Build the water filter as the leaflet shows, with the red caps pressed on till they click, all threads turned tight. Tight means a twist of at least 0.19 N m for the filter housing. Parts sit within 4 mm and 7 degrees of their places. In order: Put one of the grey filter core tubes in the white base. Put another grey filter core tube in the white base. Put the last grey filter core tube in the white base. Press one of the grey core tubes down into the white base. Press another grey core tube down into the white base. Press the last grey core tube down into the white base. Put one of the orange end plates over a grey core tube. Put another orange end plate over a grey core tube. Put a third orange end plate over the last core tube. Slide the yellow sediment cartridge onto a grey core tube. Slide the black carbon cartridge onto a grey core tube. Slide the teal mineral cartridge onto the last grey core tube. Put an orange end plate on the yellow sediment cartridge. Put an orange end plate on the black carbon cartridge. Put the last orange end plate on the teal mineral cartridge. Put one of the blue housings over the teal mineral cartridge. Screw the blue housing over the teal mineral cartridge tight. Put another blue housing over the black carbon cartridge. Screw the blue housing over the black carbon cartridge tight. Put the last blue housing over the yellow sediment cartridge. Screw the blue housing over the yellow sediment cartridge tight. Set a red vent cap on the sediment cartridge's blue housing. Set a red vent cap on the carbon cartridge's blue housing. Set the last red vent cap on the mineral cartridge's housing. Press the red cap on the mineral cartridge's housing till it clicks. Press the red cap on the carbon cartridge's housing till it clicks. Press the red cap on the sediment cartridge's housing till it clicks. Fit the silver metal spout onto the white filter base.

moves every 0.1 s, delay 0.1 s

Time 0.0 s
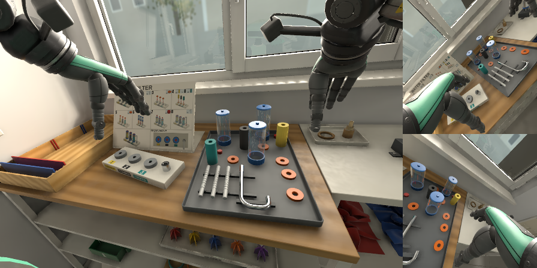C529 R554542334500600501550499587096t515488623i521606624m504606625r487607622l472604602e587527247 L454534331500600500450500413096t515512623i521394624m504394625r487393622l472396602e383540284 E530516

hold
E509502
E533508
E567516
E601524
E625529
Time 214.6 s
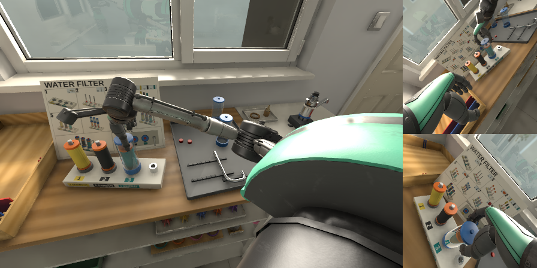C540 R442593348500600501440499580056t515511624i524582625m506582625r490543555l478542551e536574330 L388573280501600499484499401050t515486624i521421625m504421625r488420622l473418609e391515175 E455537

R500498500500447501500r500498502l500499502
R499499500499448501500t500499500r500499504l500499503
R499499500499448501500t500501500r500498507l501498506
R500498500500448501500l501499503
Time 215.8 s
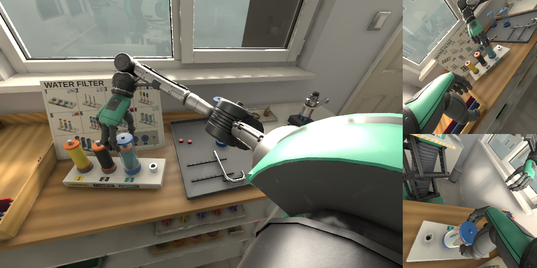C540 R442593347499600500471500404054t515512624i524580625m506581625r490540566l479539559e518562333 L388573280500600499484499401050t515486624i521421625m504421625r488420622l473418609e391515175 E455537

R500500501501527500500i500499500m500499500
R502501501500548500500t500511499i499496500m500497499r500500497l500501498e549515507
R502500501500552500500t502517498i499492500m500494499l501500497e551516503
R501500500500552500500i499492499r500500497l501501497
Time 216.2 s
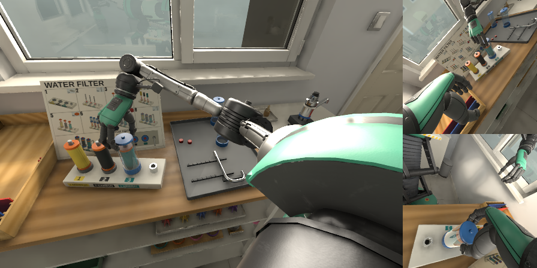C540 R442593348499600501440500420050t514514624i524580625m506579625r490540565l478539558e524562334 L388573280501600499484499401050t515486624i521421625m504421625r488420622l473418609e390515175 E455537

R500500499500552500500t504517497i499489498m500490498r500500497l501501498
R500500499500552500500r500500497l501500498
R501500500501552501500r500500497l500500498
R501500500501552501500t504518497i498490499r500500497l500500498
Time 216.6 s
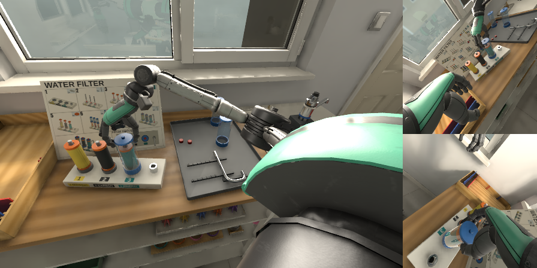C540 R442593348500600501402500480049t514514624i524578625m506578625r490540561l479540555e541566334 L388573280501600499484499401050t515486624i521421625m504421625r488420622l473418609e391515175 E455537

R501500499500552500500
R500500499500552500500t503518498m500492499r500501497l500501498
R499500499501552500500
R499500499501552500500
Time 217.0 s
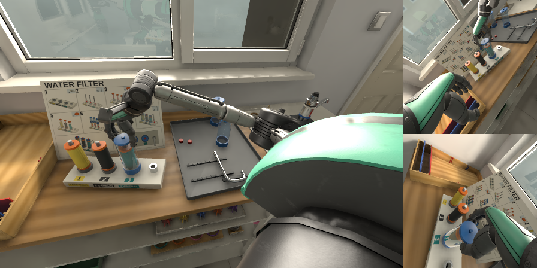C540 R442593348499600500414499550049t515514624i524579625m506578625r490541558l479541553e547566333 L388573280501600499484499401050t515486624i521421625m504421625r488420622l473418609e391515175 E455537

R500500499500553500500t502513498i499492499m500494498l500500499e465507499
R499500499500553500500t501505500i500497500m500498500l500499500
R499500499501546499500t500499500i500501500m500501500r500500501l500500501
R499500499501512499500t501499500i500502500
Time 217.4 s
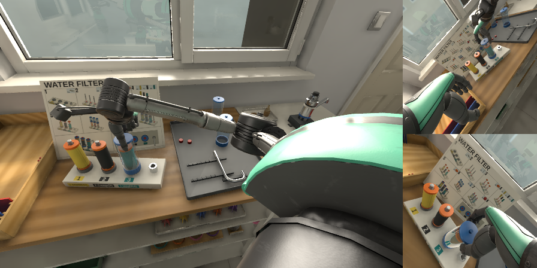C540 R442593348498600500469500595050t514513624i524579625m506578625r490541557l478540552e535569332 L388573280501600499484499401050t515486624i521421625m504421625r488420622l473418609e391515175 E455537

R500500500501474499500t501499500i500502500m500502500e522494504
R501500501501453499500t501498500i500502500m500502500
R502499500500448500500t500496500i500504500m500505500r500500501l500499501
R501499500500448500500r500499504l500500502
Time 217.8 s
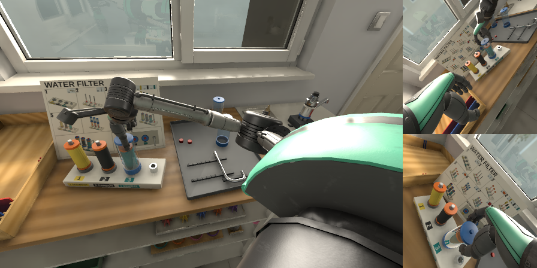C540 R442593348500600501439499579055t515511624i524581625m506581625r490541558l478541553e538568333 L388573280501600499484499401050t515486624i521421625m504421625r488420622l473418609e391515175 E455537

R500499500500448501500t500498500l500500502
R499499501500448501500r500499503l500500502
R500499501500448501500r500500502
R500499501500448501500r500500502l500500502
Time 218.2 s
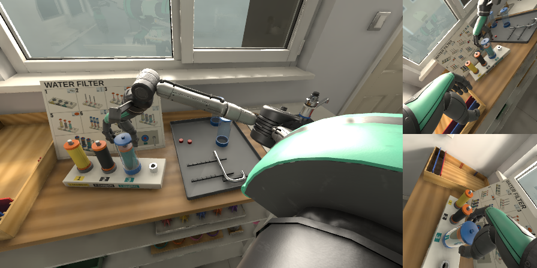C540 R442593348500600501402500519061t515509624i524584625m506585625r490540562l478540555e547565334 L388573280501600499484499401050t515486624i521421625m504421625r488420622l473418609e391515175 E455537

R500499501500447500500m501500500r500500502
R499499500500447500500r500500503l501499503
R499499500500448500500
R499500499500448500500l501499502
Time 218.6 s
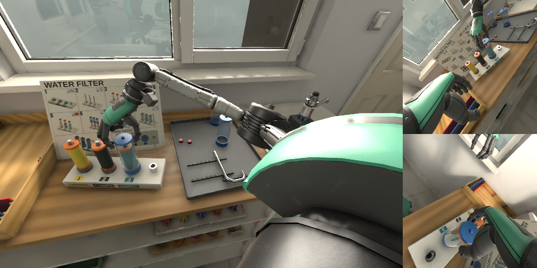C540 R442593348499600501415500447061t515508624i524584625m507585625r490540565l478540558e539564334 L388573280500600499484499401050t515486624i521421625m504421625r488420622l473418609e391515175 E455537

R499499500500448500500t500503500i500497500m500497500
R500499500500448500500t500505500i500495500m500495500
R500499500500451500500i500495500m500495500
R500499499500468500500t500504500i500496500m500495500
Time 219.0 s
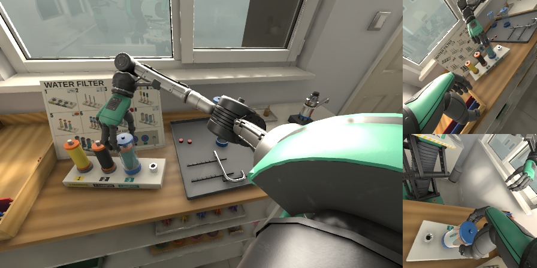C540 R442593348498600500472500404055t515512624i524581625m507581625r490540566l479539559e519560334 L388573280500600499484499401050t515486624i521421625m504421625r488420622l473418609e391515175 E455537

Rt499500500i500499500m500499500
R501500500501498499500t499507499i499497499m500498499r500501499l500500499
R501500501t500514498i499494499m500495498r500500497l500500497
Rt501518497i499492499m500492498
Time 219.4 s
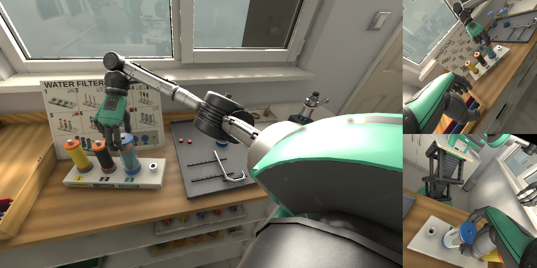C540 R442593348499600500491500400051t515513624i524579625m507579625r491540565l479539559e511557332 L388573280501600499484499401050t515486624i521421625m504421625r488420622l473418609e391515175 E455537

R500500500501504500500t501516498r500500497l501500497e506498503
R500500500501521500500t501517497i499490499m500490498r500500497l501501498
R500500500501539500500l501501498
R501500500500549500500r499500497l500500498
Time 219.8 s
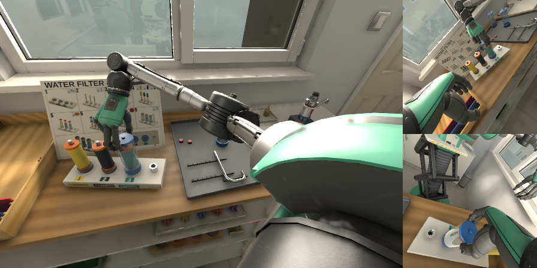C540 R442593348499600501472501404049t516515624i524579625m507578625r491540561l479540555e514557333 L388573280501600499484499401050t515486624i521421625m504421625r488420622l473418609e391515175 E455537

R501500501500552500500l500500498
R500500501500552500500t501518498r500501497l500500498
R500500500500552500500
R501500500500552501500r500501498l500501498e541499500
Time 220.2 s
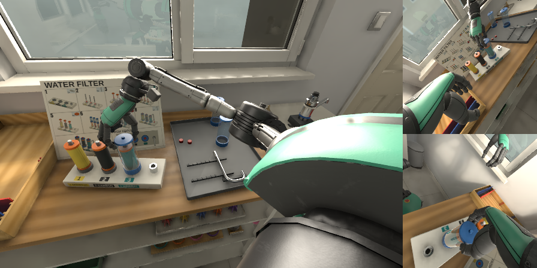C540 R441593348500600501416501446049t515514624i524578625m507578625r490540558l479540553e533564335 L388573280501600499484499401050t515486624i521421625m504421625r488420622l473418609e391515175 E455537

R501500500500552500500
R501500500500552500500t501517498m499492499r499501499
R500501500500552500500
R500501500500552500500t502516498i499492500r500501499l500501500
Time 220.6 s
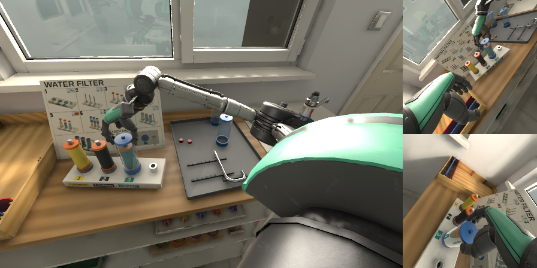C540 R442592348500600501401500516049t515514625i524578625m506578625r490541557l478541551e547563334 L388573280501600499484499401050t515486624i521421625m504421625r488420622l473418609e391515175 E455537

R500501500500552500500t502515498m500493499r500502499
R500501500500552500500t502514498
R500501500500553500500t501511499i500494499m500495499
R499501500500553499500t500504500i500498500m500498500r500499500
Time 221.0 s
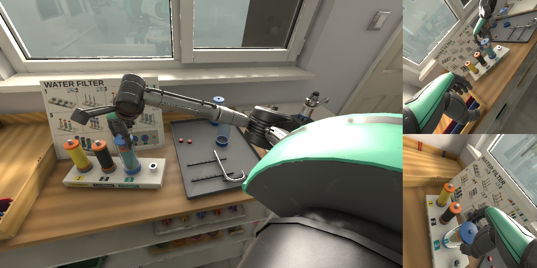C540 R442592348499600500437499578049t515514625i524578626m506578625r490543556l478542551e543565334 L388573280501600499484499401050t515486624i521421625m504421625r488420622l473418609e391515175 E455537

R499500500500546499500t500499500i500501500m500501500
R500500500500511499500i500502500
R500501500500474499500t501499500i500503500m500502500e522493504
R501500500499453499500t501498500i500503500m500502500
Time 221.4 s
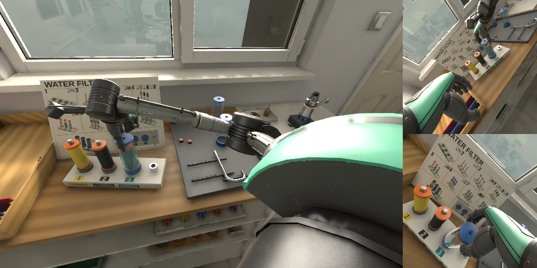C540 R442592348499600501470499595053t515512625i524580626m506580625r490542556l478542551e531569332 L388573280501600499484499401050t515486624i521421625m504421625r488420622l473418609e391515175 E455537

R502500500499449499500t500496500i500505500m500505500r500499502l500499501
R501500500500448500500r500497503l500498503
R500500500500447500500t500498500i500502500r500499506l501498506
R500499501499447500500l500500504
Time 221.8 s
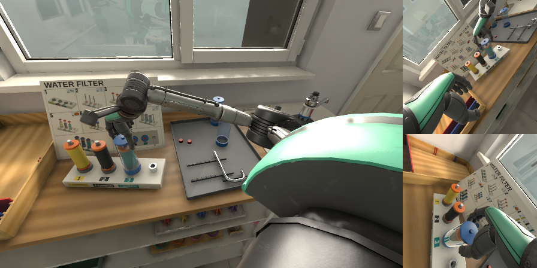C540 R442593348500600501415500552061t515508625i524585626m506584625r490540559l478540553e544565334 L388573280501600499484499401050t515486624i521421625m504421625r488420622l473418609e390515175 E455537

R500499501499448501500t500501500r500500503l500500502
R499498501499448501500r500500502l500500502
R499498500499448501500r500500502
R499499500499448501500r500500502
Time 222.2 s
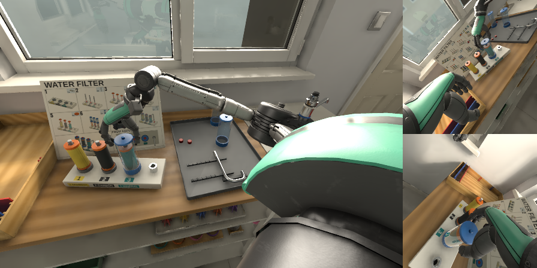C540 R442593348500600502402501482061t515509625i524585626m506585625r490540563l478540557e545563335 L388573280501600499484499401050t515486624i521421625m504421625r488420622l473418609e390515175 E455537

R499500500500448500500r500500502l501500501
R499499500500448500500r500500502
R500499499500448500500t500502500i499498500m500497500l501499501
R500499499500448500500t500504500i499496500m500495500l500499501
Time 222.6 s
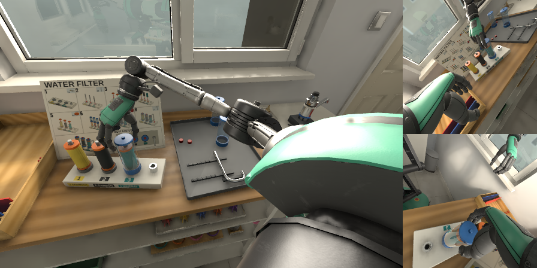C540 R442593348499600501439500421061t515509625i524585626m506585625r490540566l479540559e530562335 L388573280500600499484499401050t515486624i521421625m504421625r488420622l473418609e391515175 E455537

R500499499500454500500i500496500m500495500
R500499500501488500500t500504500i500495500m500495500e489492499
R500500501501526499500t500504500i500496500
R502500501501548499500t500502500i500499500m500499500
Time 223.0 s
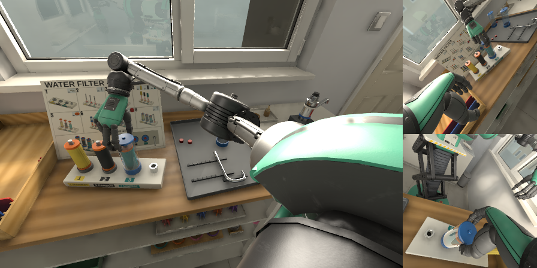C540 R442593348499600501473501404052t515512625i524580626m506579625r490540566l479539560e515558333 L388573280501600499484499401050t515486624i521421625m504421625r488420622l473418609e391515175 E455537

R502500501500553500500t501508499i500497499m500497499r500500498l500500499
R502500500500553501500t502514498i499494499m500494498r500500497l501500497
R501500500500553501500t503516498i499492499m500491498r500500497e548503501
R500500500500553500500t503517498i499489499m500489498r500500497l501501497
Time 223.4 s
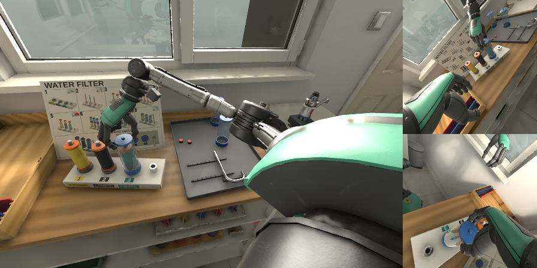C540 R441593348500600502416501446050t514515624i524579625m506579625r490540564l479539558e534563335 L388573280501600499484499401050t515486624i521421625m504421625r488420622l473418609e391515175 E455537

R501500499500553501500r500500497l501501497
R501500499500552501500r500500497
R501500499500552501500i499491499m500491498r500500497l500500498
R500501499500552500500t503515498r500500497l500500498
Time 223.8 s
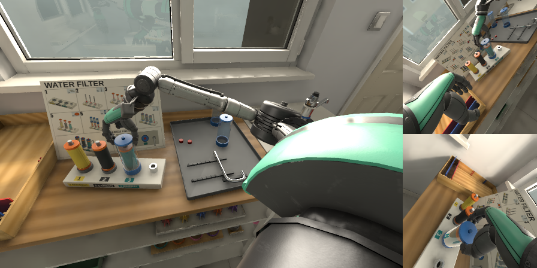C540 R442593348500600501401500516049t515514624i524578625m506578625r490540560l479540554e547562335 L388573280501600499484499401050t515486624i521421625m504421625r488420622l473418609e391515175 E455537

R500500499501553500500t503514498i499492499m500492498l500500498
R499500499501553500500t502513498i499493499r500501498l500501498
R499500499501553501500t502510499i499495500m500495499
R499500499501553501500t500504500i500498500m500498500r500500501l500500501
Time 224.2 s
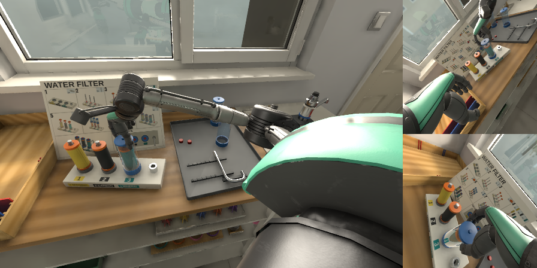C540 R442593348500600500437500578049t515514624i524578625m506577625r491540557l479540552e542565334 L388573280501600499484499401050t515486624i521421625m504421625r488420622l473418609e390515175 E455537

R499500499501546500500t501500500i500501500m500501500e460507495
R499500499500512500500t500499500i500502500m500502500
R499500500500474500500t501499500i500502500m500502500
R501499500500453500500t501498500i500503500m500502500
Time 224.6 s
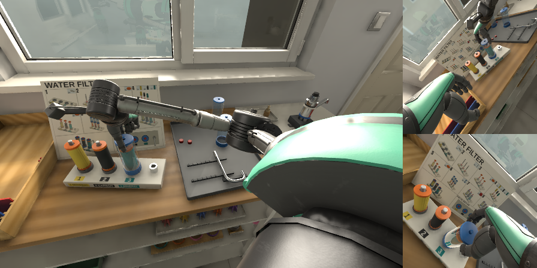C540 R442593348499600499470500595053t514512624i524580625m506580625r491540559l479540553e531567333 L388573280501600499484499401050t515486624i521421625m504421625r488420622l473418609e391515175 E455537

R502499500501449500500t500496500i500504500m500505500r500500501l500499501
R501499500501448501500r500500503l500500503
R499499500500448501500t500498500r500500504l500500503
R499498501500448501500r500499503l500500503
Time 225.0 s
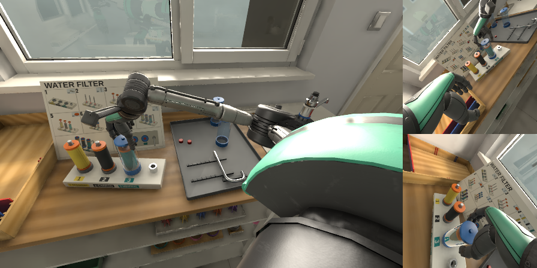C540 R442593348501600501415500552061t515508624i524584626m506584625r491540561l478540555e545564334 L387573280501600499484499401050t515486624i521421625m504421625r488420622l473418609e390515175 E455537

R499498501500448501500t500501500r500500502l500500503
R500499501499448501500r500500502l500500502
R499499500499448501500l500500502
R499499500500448501500r499500502
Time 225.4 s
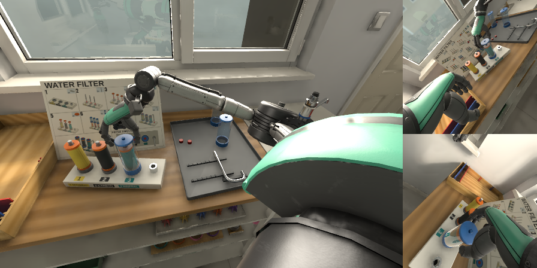C540 R442593348500600501402501482061t515509624i524584625m506585625r491540564l478540558e545563335 L388573280501600499484499401050t515486624i521421625m504421625r488420622l473418609e390515175 E455537

R499499499500448500500r499501502l501499501
R500499499500448500500
R500499500500448500500t500503500i500498500m500497500
R500499500501448500500t500505500i500495500m500495500e449482496
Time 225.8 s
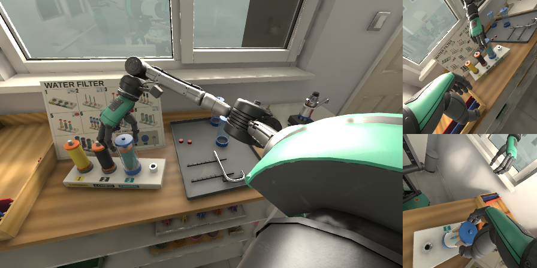C540 R442593348499600501439500421061t515509624i524584625m506585625r490540566l479539560e530562335 L388573280500600499484499401050t515486624i521421625m504421625r488420622l473418609e391515175 E455537

R500500500501451500500m500495500
R500499500501468500500t500504500i500495500m500495500
Rt500502500i500499500m500499500
Rt500509499i500496499m500497499r500500498l500501498
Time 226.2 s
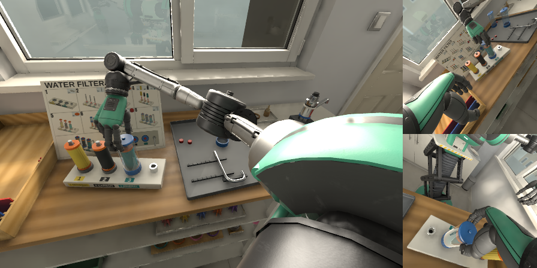C540 R442593348498600501490501400052t515513625i524580626m506579626r490540566l479539560e513556333 L388573280501600499484499401050t515486624i521421625m504421625r488420622l473418609e391515175 E455537

R501500500500500499500t501516498i499493499m500494498r500500497l500500497
Rt501517498i499492499m500493498r500500497l501500497
Rt501518497i499490499m500491498r500500497l501501497
R501499500500503500500r500500497l501501498
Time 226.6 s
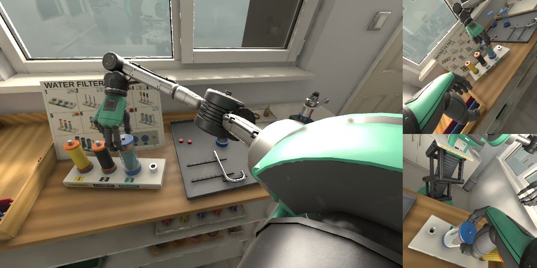C540 R441593348499600501491501400049t515515624i523579625m506578625r490540563l479539557e511555332 L388573280501600499484499401050t515486624i521421625m504421625r488420622l473418609e391515175 E455537

R501500500500520501500r500500497l500500498
R501500500500539501500r500500497l500500498
R501500500500550500500e552515508
R501500500500552500500r500501497l500501498
